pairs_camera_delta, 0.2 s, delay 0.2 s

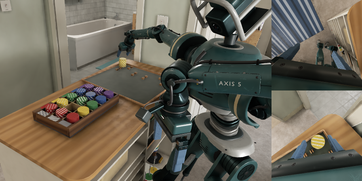R -96 -270 1714, -35 54 77, 82 -22 53, 72. L 80 154 594, -6 88 46, -31 -46 83, 110. Base. Camera 659, 6 -88 -46

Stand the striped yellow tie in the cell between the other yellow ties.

R: position x=-1 y=+19 z=+10 rotation rx=-0.4 ry=+0.1 rz=-0.3 | L: position x=+0 y=+0 z=+0 | base forward=+0 left=+0 turn_left=+0.0
